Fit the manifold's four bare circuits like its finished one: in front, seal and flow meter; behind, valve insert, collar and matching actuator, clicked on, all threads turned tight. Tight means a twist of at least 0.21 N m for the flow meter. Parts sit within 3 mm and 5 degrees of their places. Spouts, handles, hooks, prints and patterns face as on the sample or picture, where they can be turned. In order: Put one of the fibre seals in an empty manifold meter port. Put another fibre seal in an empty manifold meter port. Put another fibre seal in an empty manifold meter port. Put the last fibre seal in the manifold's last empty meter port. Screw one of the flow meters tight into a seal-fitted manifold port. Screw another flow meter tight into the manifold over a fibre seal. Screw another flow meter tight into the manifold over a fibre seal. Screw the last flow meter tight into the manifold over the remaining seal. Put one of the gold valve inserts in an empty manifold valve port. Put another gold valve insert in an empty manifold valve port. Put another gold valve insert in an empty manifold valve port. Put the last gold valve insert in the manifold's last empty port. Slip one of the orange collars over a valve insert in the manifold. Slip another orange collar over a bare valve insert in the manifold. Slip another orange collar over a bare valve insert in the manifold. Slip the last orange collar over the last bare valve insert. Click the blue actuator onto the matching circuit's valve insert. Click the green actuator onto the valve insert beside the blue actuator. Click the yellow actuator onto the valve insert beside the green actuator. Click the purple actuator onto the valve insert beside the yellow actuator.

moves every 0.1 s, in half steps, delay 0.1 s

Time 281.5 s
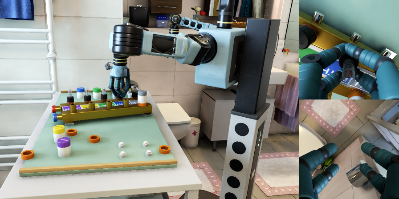C518 R539563664500600500444500417034t518475631i519525631m481525631r481476631e613527660 L471589534500600500571500570000t520500626i519493631m481498628r481503628e485523459

L500498500500644500500
L500498500500644500500e499500502
L500498500498644499500
L500496500498644499500
L500496500498644499500
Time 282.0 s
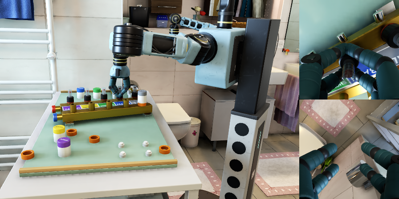C518 R539563664500600500444500417034t518475631i519525631m481525631r481476631e613527660 L471589534500600500597500474000t520500626i519493631m481498628r481504628e486523459

L500498500500640500500e500496500
L502498501500628500500
L502498501500608500500
L502496501500570500500m500542449
L503496499500536500500
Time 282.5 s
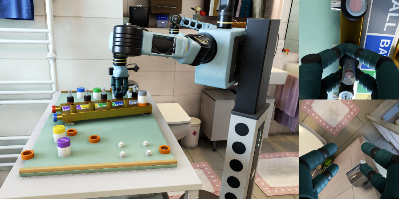C518 R539563664500600500443500417034t518475631i519525631m481525631r481476631e613527660 L471590534500600500539500408000t520500626i519493631m481498628r481504628e486523459

hold
hold
Lt498473478i500546450m500540457r500459457
Lt498476483i500543460m500536466r500463466
Lt498478485i500541463m500535469r500464469
hold
L503494499
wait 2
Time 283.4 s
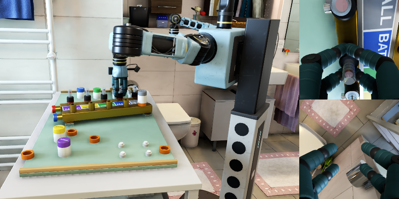C518 R539563664500600500443500417034t518475631i519525631m481525631r481476631e613527660 L471589534501600500530500404000t520500627i519493631m481498628r481504628e486523459

Li500541463m500534469r500465469
L504494500499494502500t499485491i500533475m500526480r500473480
L504494500499476502500t499501500i500512492m500506496r500493496
L504494500500452500500t499513504i500494499m500489502r500509502
L504494500502418501500t499515504i500491500m500487503r500512503
L503494499502388501500t499514504i500489502m500486503r500513503e500494504
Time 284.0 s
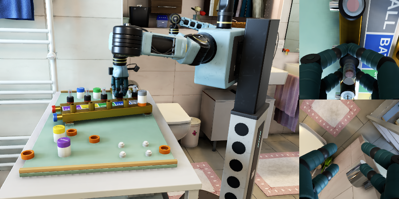C518 R539563664500600500443500417034t518475631i519525631m481525631r481476631e613527660 L471589534500600500545500411000t520506629i519493629m481494629r481506629e485523459

L503498499500368500500t499508502i500491502m500489503r500511503
L501500498500360500500t499502501i500496501m500496501
L500500500500356500500t500499500i500499500m500500501r500501500
L501500498500356500500i500501499m500502499r500498499e499496502
L501498498500356500500
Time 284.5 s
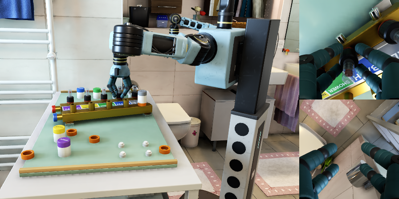C518 R539563665500600500443500417034t518475631i519525631m481525631r481476631e613528660 L471589534500600500599500485016t519516632i519484631m481483632r481518632e486523459

L503498499502356501500i500501500
L503498499502356501500
L501500498500356500500r500499500e500496500
L501500498500356500500
L501500498500356500500
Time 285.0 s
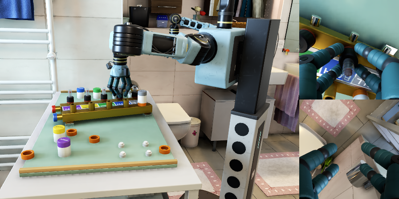C518 R539563665500600500443500417034t518475631i519525631m481525631r481476631e613527660 L471589534500600500563500578014t519515631i519485631m481485631r481516631e486523459

L503500499500356500500
L503498499500356500500e499494502
L501498498500358500500
L501498498500358500500
L501498498500356500500
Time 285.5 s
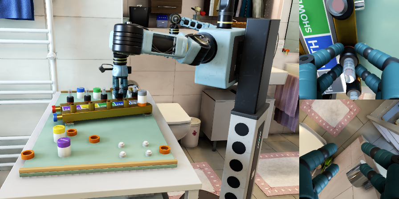C518 R539563665500600500444500417034t518475631i519525631m481525631r481476631e613527660 L471589534500600500465500594014t519515631i519485631m481485631r481515631e486522459

L501500498500356500500e499498502
L503500499500356500500
L503500499500356500500
L503498499500356500500e499494502
L501498498500356500500
